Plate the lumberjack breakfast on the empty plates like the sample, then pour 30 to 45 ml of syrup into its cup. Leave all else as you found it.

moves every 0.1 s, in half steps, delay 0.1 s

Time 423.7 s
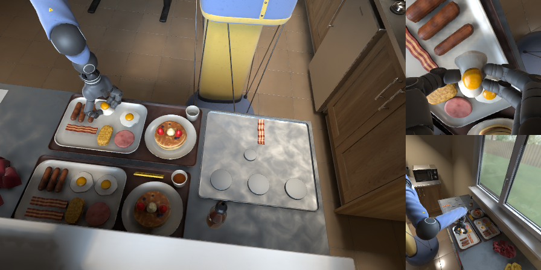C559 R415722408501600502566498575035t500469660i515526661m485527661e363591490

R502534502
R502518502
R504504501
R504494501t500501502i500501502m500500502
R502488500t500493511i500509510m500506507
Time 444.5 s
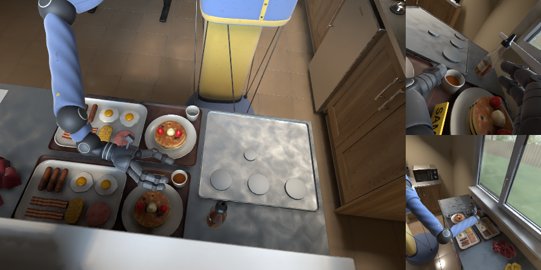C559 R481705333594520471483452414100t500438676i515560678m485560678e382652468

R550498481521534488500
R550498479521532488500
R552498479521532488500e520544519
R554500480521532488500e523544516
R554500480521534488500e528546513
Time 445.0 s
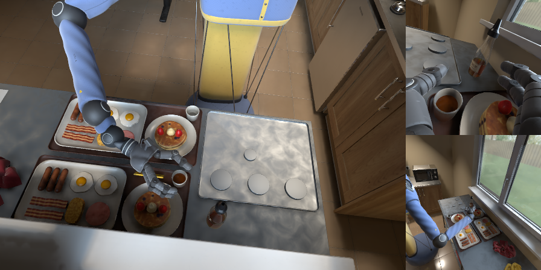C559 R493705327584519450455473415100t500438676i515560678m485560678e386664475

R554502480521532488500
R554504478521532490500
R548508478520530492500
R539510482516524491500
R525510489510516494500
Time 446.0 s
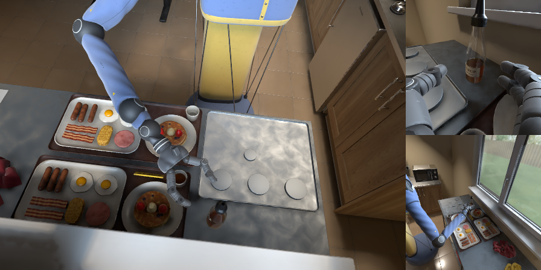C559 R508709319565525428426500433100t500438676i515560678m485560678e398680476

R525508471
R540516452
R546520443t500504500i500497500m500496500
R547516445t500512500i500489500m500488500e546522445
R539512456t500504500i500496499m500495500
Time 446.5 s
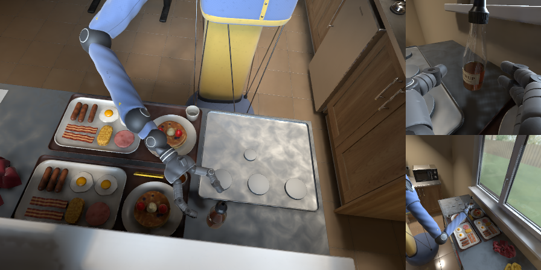C559 R515712309565524428426500433098t500439676i515560678m485560678e406686467

R530508468t500501500i500496500m500495500
R523504481t500501500i500495500m500495500
R512502491t500501500i500495500
Rt500505500i500495500m500495500
Rt500505500i500495500m500495500
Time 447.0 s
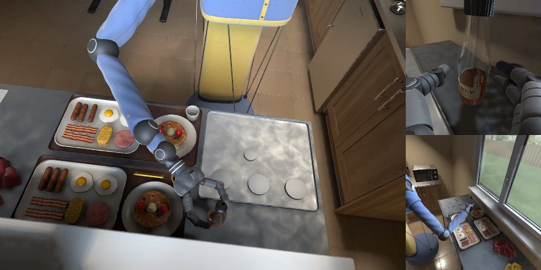C559 R522715301565525428426500433082t500446676i515550678m485549678e414689459

Rt500505500i500495500m500495500
Rt500505500i500495500m500495500
Rt500505500i500495500m500495500
Rt500505500i500495500m500495500
Rt500505500i500495500m500495500
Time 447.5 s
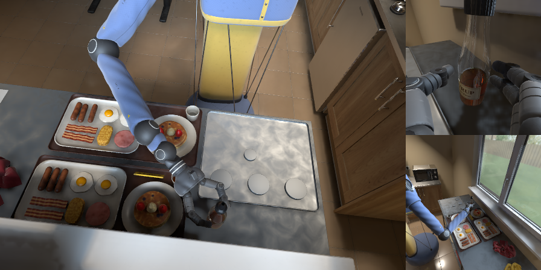C559 R522715301565525428426500433068t500453677i515543678m485543678e414689459

Rt500505500i500495500m500495500
Rt500505500i500495500m500499500
Rt500505500i500495500m500501500
Rt500505500i500495500
Rt500504499i500496499m500496499
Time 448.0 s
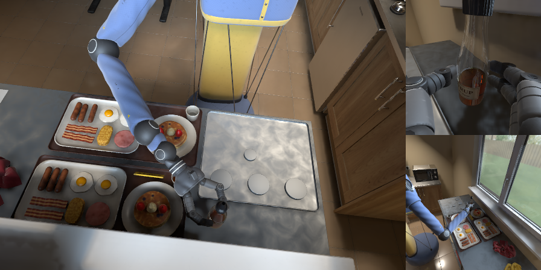C559 R522715301565525428426500433056t500460677i515537679m485539678e414689459

R502494502t500512497i500490497m500489498
Rt500520495i500483496m500483497
Rt500521494i500482495m500483496
Rt500522494i500481496m500483497
hold
R502484500
R502466500m500483496
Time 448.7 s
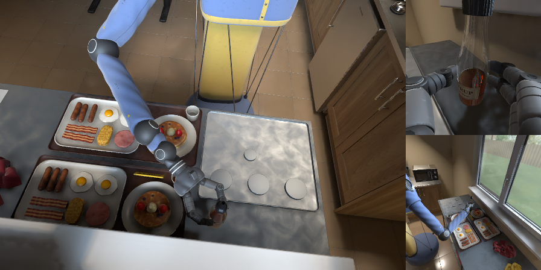C559 R522715301565525428426500433052t500462676i515536678m485536678e413689459

R502438502
R498412508499498504500e471462485
R496404519499494514500
R488424534499488524500
R486448544497484530500
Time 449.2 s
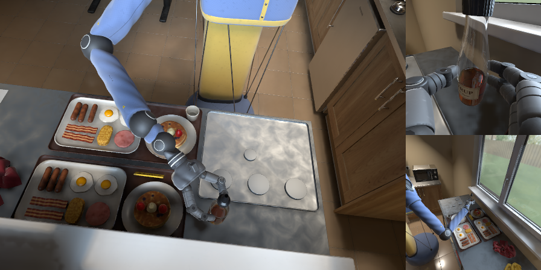C559 R522699302565527429427497432052t500462676i515535678m485536678e408681457

R483466545496484534500
R483480547496484534500
R483488547494482534500
R483492549494482534500
R483492549492482533500
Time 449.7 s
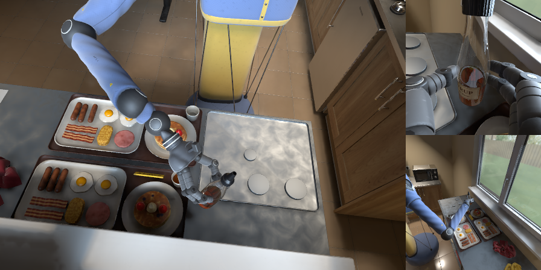C559 R517692314563544436441474424052t500462676i515535678m485536678e396667455

R482494553492482533500
R480494559491480531500e464450512
R477494566491478529500e460448522
R473496574492474527500e460450532
R469496579490472524500e458450542
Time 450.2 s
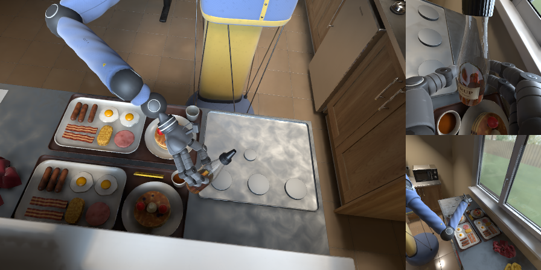C559 R511692329559557442465454419052t500462676i515535678m485536678e387654458

R468496587489470520500e455446551
R466498593490468518500e451440561
R464496596493468515500
R461498598493466511500
R461498600494466509500
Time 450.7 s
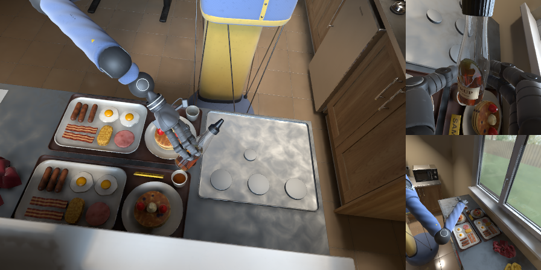C559 R502692352562563453496443418052t500461676i515535678m485536678e375639472

R460498602492466508500
R461498600492466506500
R462498594492466506500
R468498585495470505500
R478498559495480503500
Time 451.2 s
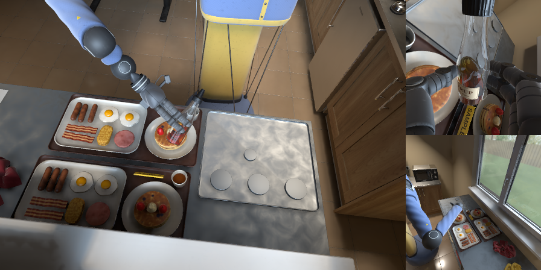C559 R492693378569565468524438426052t500461676i515535678m485536678e366621490

R489498528498490502500
R498496508500496500500
hold
hold
R499498496490500508500
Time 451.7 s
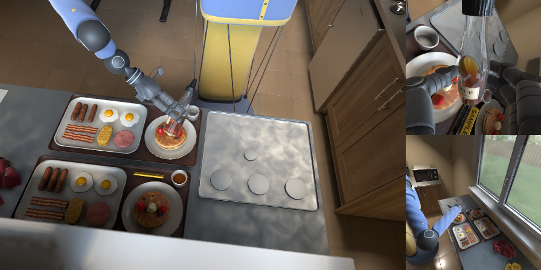C559 R488693386571565473532437430052t500461676i515535678m485536678e364615495

R496500491478500515500
R494506488469500518500
R492510490467500519500
R494512492466500521500
R495512495466500521500
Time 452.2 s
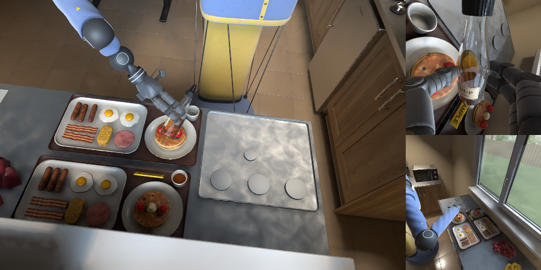C559 R487695383563567461540429443052t500461676i515535678m485536678e364614497

R498514498466500521500
R500512500466502521500
R502510502466502521500
R503506507466500521500
R504502509466500521500
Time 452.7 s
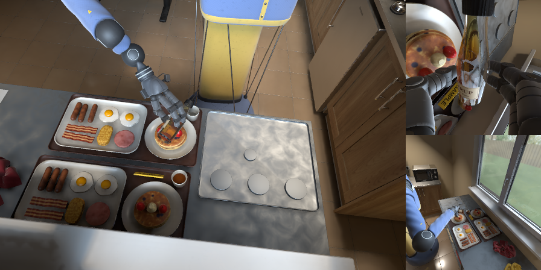C559 R486699381551563441554424465052t500461676i515535678m485536678e363613500

R508498512465500519500
R509498514465500519500
R511498517466500521500
R514498518466500521500
R514496520467500519500
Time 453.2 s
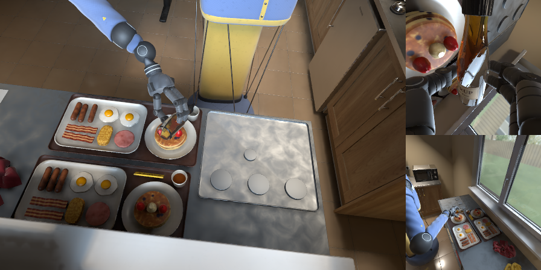C559 R487700383540551424569428488052t500461676i515535678m485536678e364618504

R515490524465502519500
R518482527464502521500
R520476529464502521500e515562514
R520470529466500521500e519558517
R521468532466500521500e523564524
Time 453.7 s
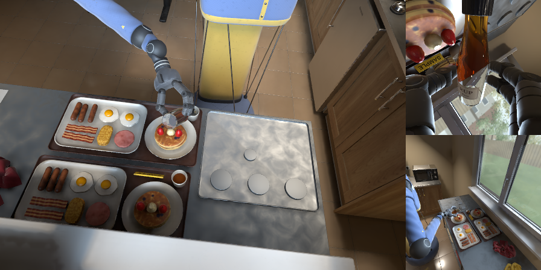C559 R490697388533533411581441508052t500461676i515535678m485536678e367633508

R523470534464500521500e524566528
R523472534465502519500
R523474534467502519500
R521478532469500518500
R518484527474500515500
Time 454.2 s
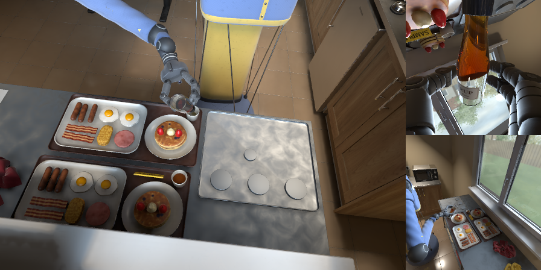C559 R495689396528511405590462522052t500461676i515535678m485536678e374650514

R512490517484500509500
hold
R503496503
hold
hold
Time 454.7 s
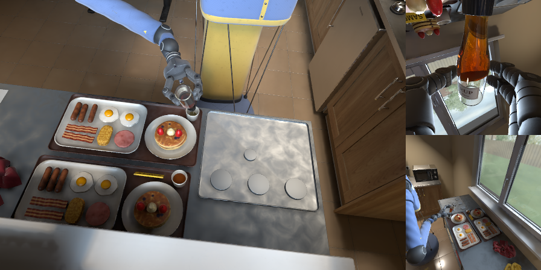C559 R497687400528501404592471526052t500461676i515535678m485536678e376656518

hold
hold
hold
hold
hold
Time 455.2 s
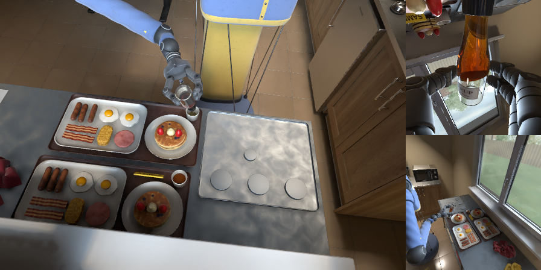C559 R497687400528501404592471526052t500461676i515535678m485536678e376656518

hold
hold
hold
hold
hold
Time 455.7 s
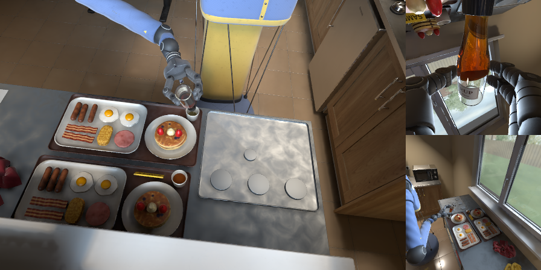C559 R497687400528501404592471526052t500461676i515535678m485536678e376656518

hold
hold
hold
hold
hold
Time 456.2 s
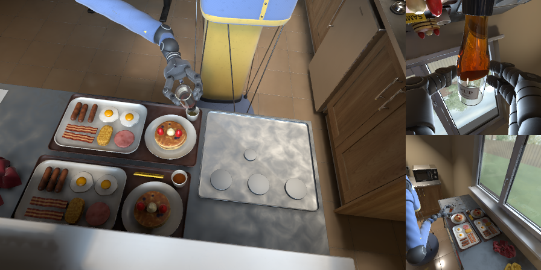C559 R497687400528501404592471526052t500461676i515535678m485536678e376656518

hold
hold
hold
hold
hold
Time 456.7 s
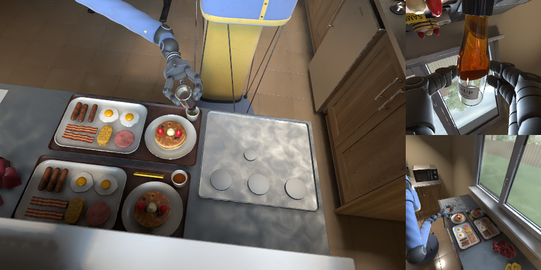C559 R497687400528501404592471526052t500461676i515535678m485536678e376656518

hold
hold
hold
hold
hold
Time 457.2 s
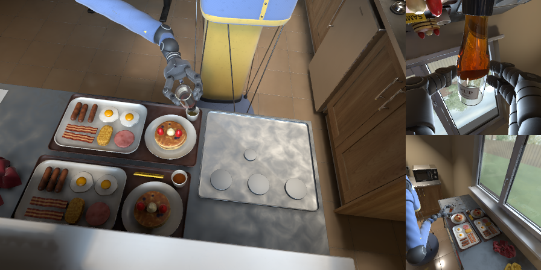C559 R497687400528501404592471526052t500461676i515535678m485536678e376656518

hold
hold
hold
hold
hold
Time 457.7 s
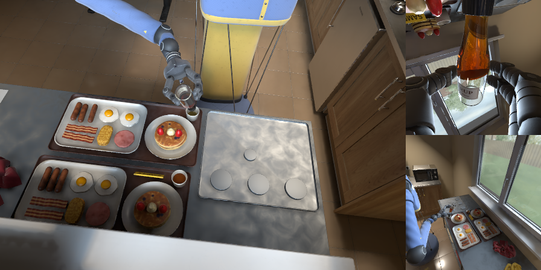C559 R497687400528501404592471526052t500461676i515535678m485536678e376656518

hold
hold
hold
hold
hold
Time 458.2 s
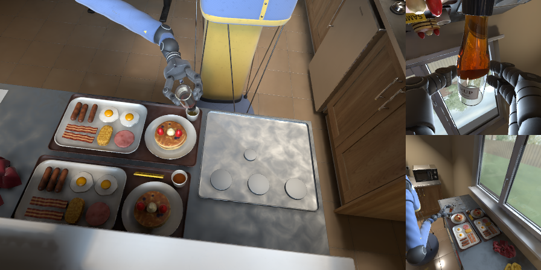C559 R497687400528501404592471526052t500461676i515535678m485536678e376656518

hold
hold
hold
hold
hold
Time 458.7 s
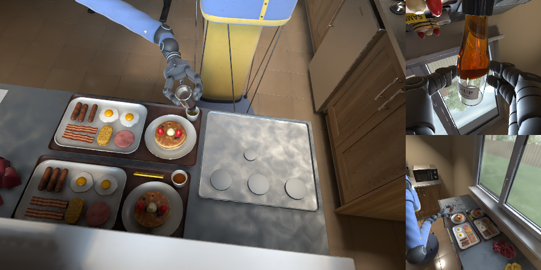C559 R497687400528501404592471526052t500461676i515535678m485536678e376656518

hold
hold
hold
hold
hold
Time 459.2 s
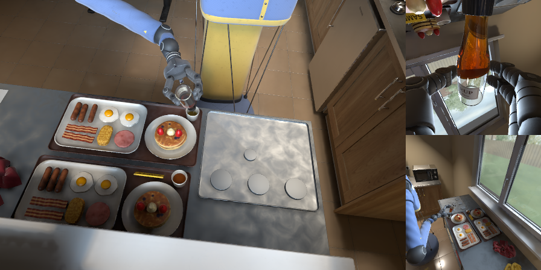C559 R497687400528501404592471526052t500461676i515535678m485536678e376656518

hold
hold
hold
hold
hold
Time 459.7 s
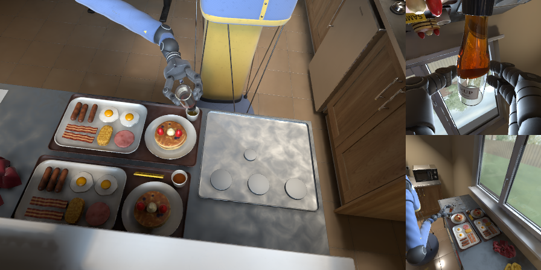C559 R497687400528501404592471526052t500461676i515535678m485536678e376656518

hold
hold
hold
hold
hold
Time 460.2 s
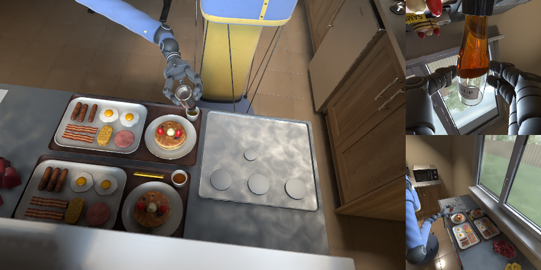C559 R497687400528501404592471526052t500461676i515535678m485536678e376656518

hold
hold
hold
hold
hold
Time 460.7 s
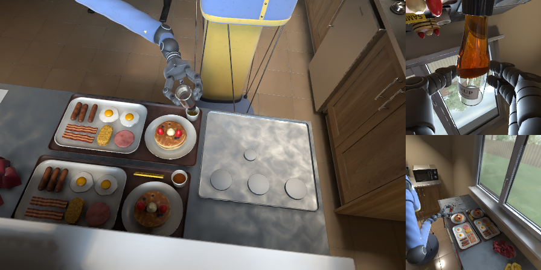C559 R497687400528501404592471526052t500461676i515535678m485536678e376656518

hold
hold
hold
hold
hold
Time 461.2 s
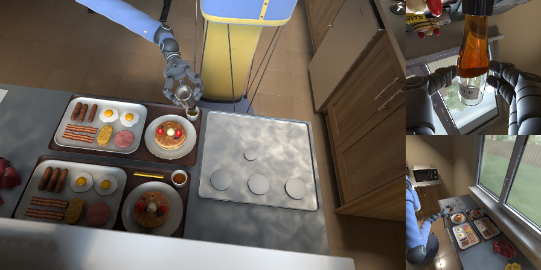C559 R497687400528501404592471526052t500461676i515535678m485536678e376656518

hold
hold
hold
hold
hold
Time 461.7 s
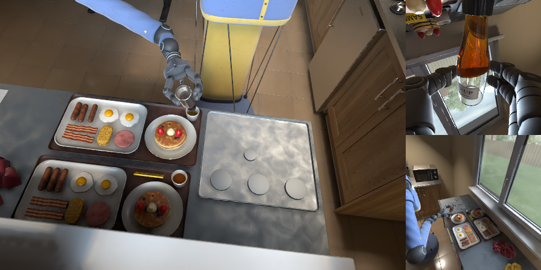C559 R497687400528501404592471526052t500461676i515535678m485536678e376656518

hold
hold
hold
hold
hold
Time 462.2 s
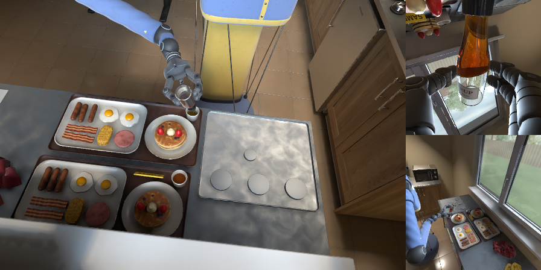C559 R497687400528501404592471526052t500461676i515535678m485536678e376656518

hold
hold
hold
hold
hold
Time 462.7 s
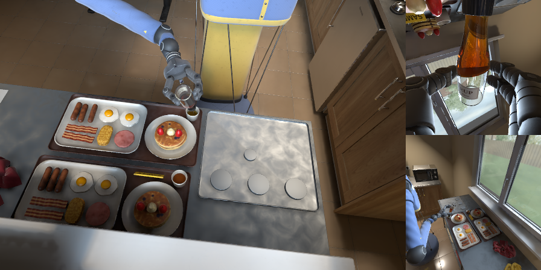C559 R497687400528501404592471526052t500461676i515535678m485536678e376656518

hold
hold
hold
hold
hold
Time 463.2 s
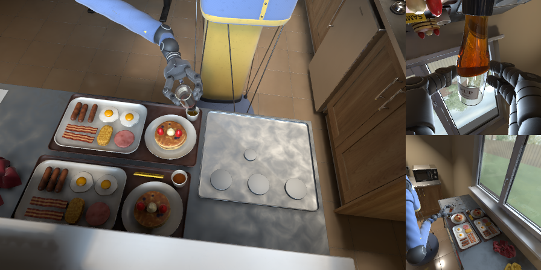C559 R497687400528501404592471526052t500461676i515535678m485536678e376656518

hold
hold
hold
hold
hold
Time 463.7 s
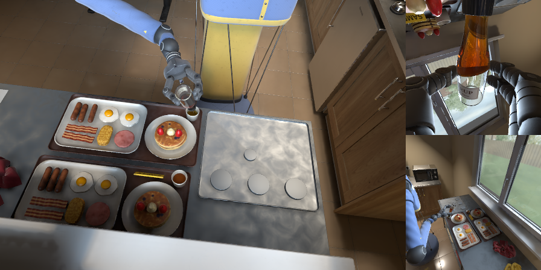C559 R497687400528501404592471526052t500461676i515535678m485536678e376656518

hold
hold
hold
hold
hold
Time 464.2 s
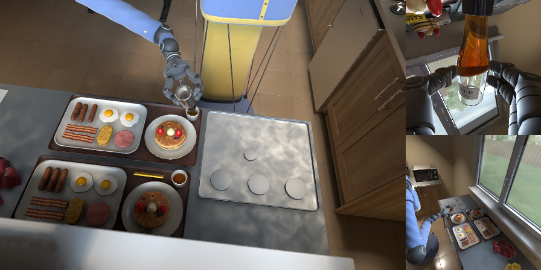C559 R497687400528501404592471526052t500461676i515535678m485536678e376656518

hold
hold
hold
hold
hold
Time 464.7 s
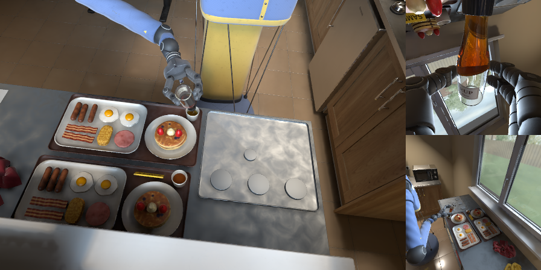C559 R497687400528501404592471526052t500461676i515535678m485536678e376656518

hold
hold
hold
hold
hold
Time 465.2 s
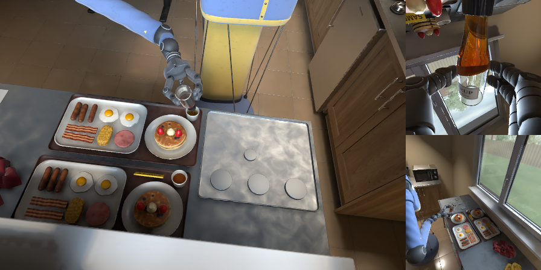C559 R497687400528501404592471526052t500461676i515535678m485536678e376656518

hold
hold
hold
hold
hold
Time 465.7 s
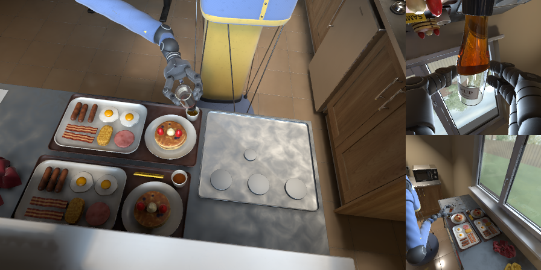C559 R497687400528501404592471526052t500461676i515535678m485536678e376656518

hold
hold
hold
hold
hold
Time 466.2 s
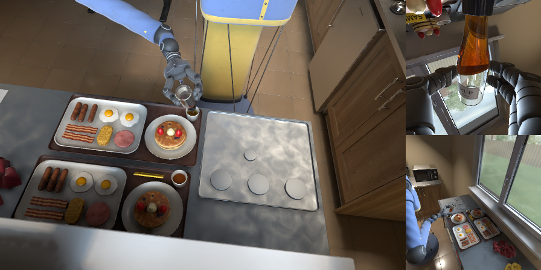C559 R497687400528501404592471526052t500461676i515535678m485536678e376656518

hold
hold
hold
hold
hold
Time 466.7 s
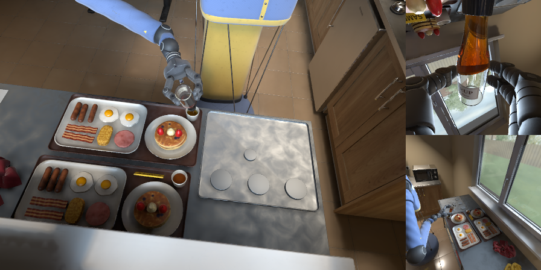C559 R497687400528501404592471526052t500461676i515535678m485536678e376656518

hold
R494502488512500494500
R487510475524500487500
R481514467529500480500
R480518469532500479500
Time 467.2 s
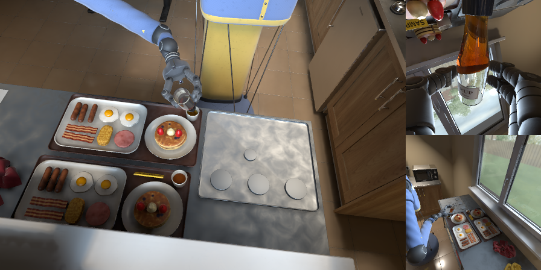C559 R496689397528508404591465524052t500461676i515535678m485536678e375652515

R480518471533500481500
R482520473533500481500
R483522474533500481500
R485522476534500479500
R487518476534500479500
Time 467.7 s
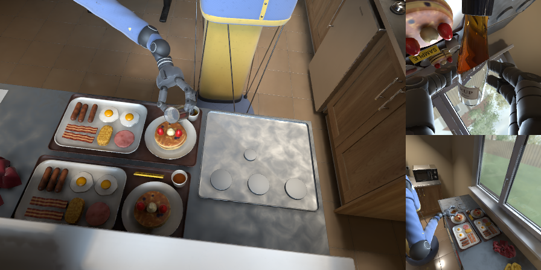C559 R491696389531529410582444510052t500461676i515535678m485536678e369637509

R488512479533498481500
R488504481533498481500
R487498485534498479500
R491494488534500479500
R494494490534500479500
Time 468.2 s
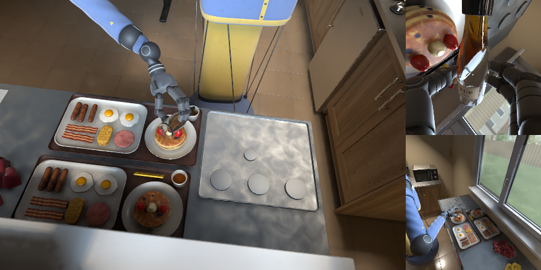C559 R487700383539548421570429491052t500461676i515535678m485536678e364620504

R496494491534498479500
R495492493536498479500
R499488496535498481500
R500486498533500481500
R503482503534500479500
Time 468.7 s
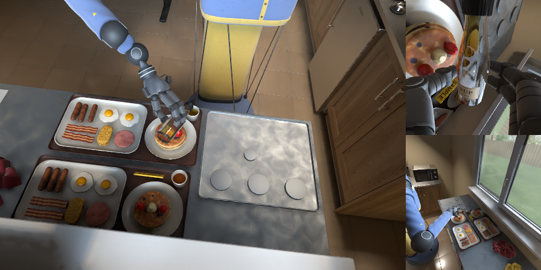C559 R485700381549562438556424468052t500461676i515535678m485536678e363613501

R505478505534498479500
R507478506534498479500
R510478509532498479500
R512478511532500479500
R511480515531500480500
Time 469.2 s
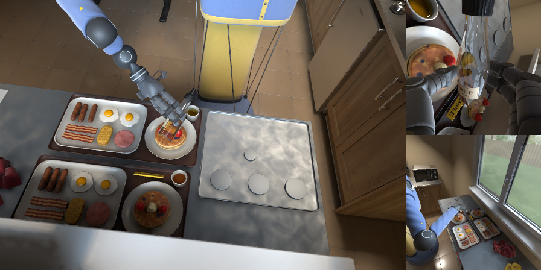C559 R486696382561567458542427445052t500461676i515535678m485536678e363613498

R511484515529500482500
R511488513524498485500
R508494508514498491500
hold
R503494503
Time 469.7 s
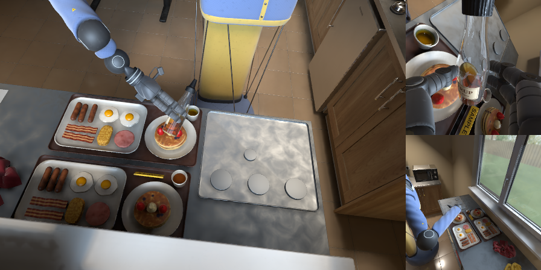C559 R488693385570566473532437429052t500461676i515535678m485536678e364615495

R503494503
hold
hold
hold
R504498501
